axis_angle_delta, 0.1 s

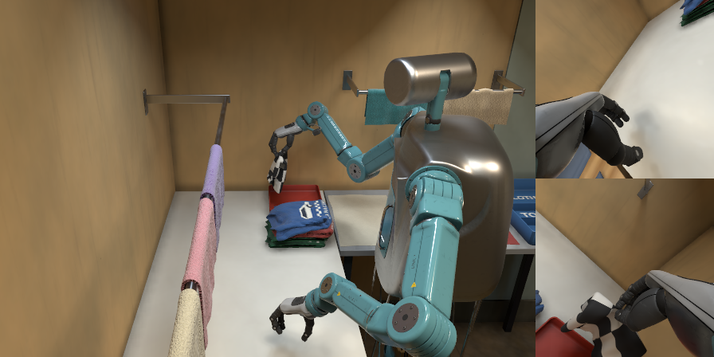R 534 -486 234, 22 5 -97, 95 21 23, 0, tips 15 41 122, 22 55 124, 4 55 124. L 350 270 69, 5 -1 -100, -96 27 -5, 50, tips 15 -14 124, 21 -79 126, 4 -79 125. Base. Camera 220 1208 986, 18 -88 -45, -98 -21 0

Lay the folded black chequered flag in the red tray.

right position: 0.0 -0.1 -0.6; thumb: 0.2 1.4 -0.6; index: -0.1 -1.0 -0.4; middle: 0.0 -0.4 -0.2
left gripper: 5.0; thumb: 0.0 0.0 0.0; index: 0.0 -0.1 0.0; middle: 0.0 0.0 0.0
base: 0.0 0.0 0.0
